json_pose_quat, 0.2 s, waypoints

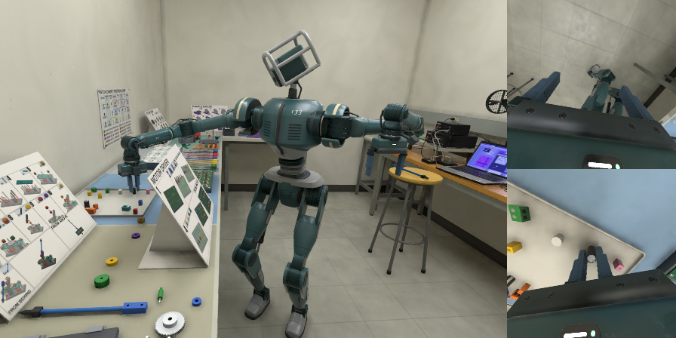R 464 -547 28, 0 0 -100, -97 25 0, 17. L 161 426 224, 0 -1 -100, 66 -75 1, 110. Base. Camera 1215 481 500, -84 -47 -29, -50 87 5
{"right": {"position": [0.464, -0.547, 0.028], "rotation": [0.002, 0.613, -0.790, 0.001], "gripper": 0.017}, "left": {"position": [0.161, 0.426, 0.224], "rotation": [0.004, 0.935, 0.354, 0.000], "gripper": 0.110}, "base": [0.000, 0.000, 0.000]}

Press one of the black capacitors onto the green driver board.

{"right": {"position": [0.463, -0.547, 0.028], "gripper": 0.009}}
